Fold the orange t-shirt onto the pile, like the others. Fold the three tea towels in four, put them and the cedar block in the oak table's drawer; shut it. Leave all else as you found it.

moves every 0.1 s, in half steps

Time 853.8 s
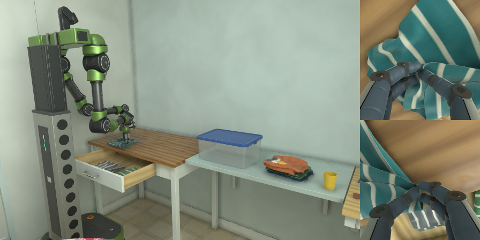C511 R391642747500599511555509417000t500491646i512506647m488506648e374586644 L380644793500600504525504403000t500505642i512493644m488494645e317576746

R521480532500486496500 L487492522502480499500
R521482532500486496500 L486492520502478496500
R523482535501484495500 L485490521502476496500i500515493
R523484535501484495500 L484490519502474496500
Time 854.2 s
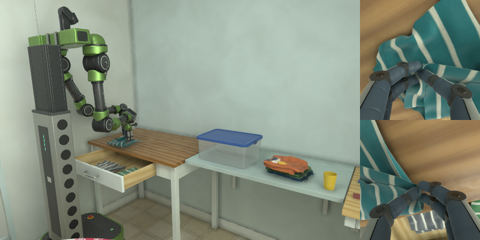C511 R395639752501599511562508422000t500491646i512506647m488506648e376586651 L378643797501600505537504407000t500505642i512493644m488494645e315577746

R524486537501484495500 L485490521502474496500
R526488540501484495500 L485490521503474498500
R526490540501484495500 L485492521503474498500
R526492543501484495500 L485494518503474498500
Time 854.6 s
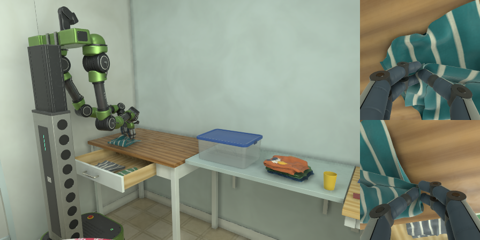C511 R399638759503599512569507428000t500491646i512506647m488506648e379585658 L376642800501600506550505414000t500506642i512493644m488494645e312578745

R526496543501482495500 L485498518502474496500
R525500546501482495500 L485498518502472496500
R526504547500482493500 L485500518501472495500
R525508550500482493500 L484502516502472496500
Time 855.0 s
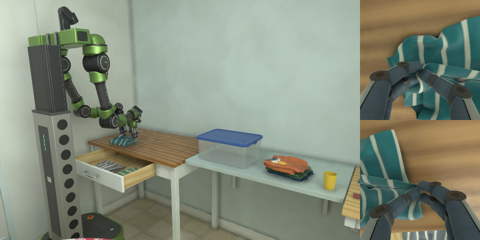C511 R404638767505599513576505435000t500491646i512506647m488506648e383583667 L374642804502600508563504422000t500506642i512493644m488494645e310579744

R526510552500482493500 L484504516502472496500
R524512551500482493500 L486506515502472496500
R523512549500482493500 L489506513501472495500
R522514548500482493500 L489506513501472495500
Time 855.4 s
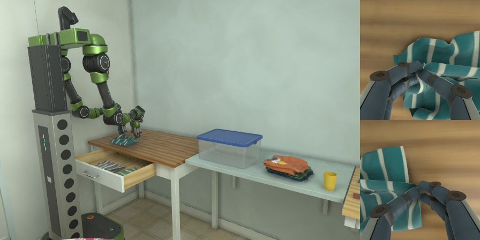C511 R407640774507599513582502442000t500491646i512506647m488506648e387580677 L372642806503600509573504432000t500506642i512493644m488494645e307580742

R521514546501484495500 L490506511502474496500
R518514545501486495500 L491506512502478496500m500515492
R516514542501488495500 L493508511502480496500
R515514540501488495500 L494508510502480496500
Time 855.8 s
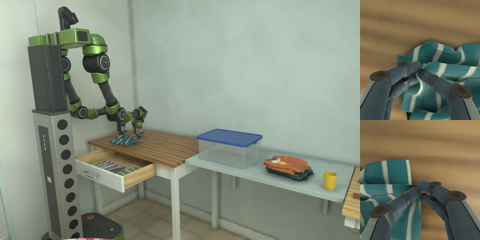C511 R411642783510598514587499451000t500491646i512506647m488506648e390576686 L370644809505599510583502444000t500506642i512493644m488494645e305581741

R514516538501488495500 L494510510502480496500
R513516537501488495500 L496512509502482496500
R512516535500488493500i500478488 L496512509502482496500
R510516532501488495500 L498512508501482497500
